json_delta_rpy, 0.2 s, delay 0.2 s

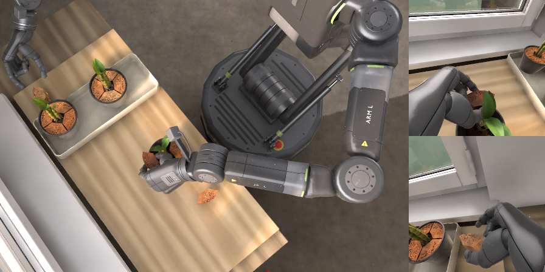R 679 -304 107, 10 76 -64, 97 -22 -10, 32, tips 15 14 125, 15 79 125, 6 43 74, -10 40 66, -21 39 60. L 560 98 135, -8 -60 -80, -99 -4 13, 15, tips 15 -27 124, 16 -69 125, 6 -45 63, -10 -42 56, -22 -42 51. Base. Camera 617 386 1239, -18 -23 -96, -78 62 0

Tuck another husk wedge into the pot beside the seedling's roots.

{"left": {"position": {"x": -2.2, "y": -0.3, "z": -8.0}, "rotation": {"roll": 0.0, "pitch": 1.3, "yaw": 0.0}, "grip": 0.01}}
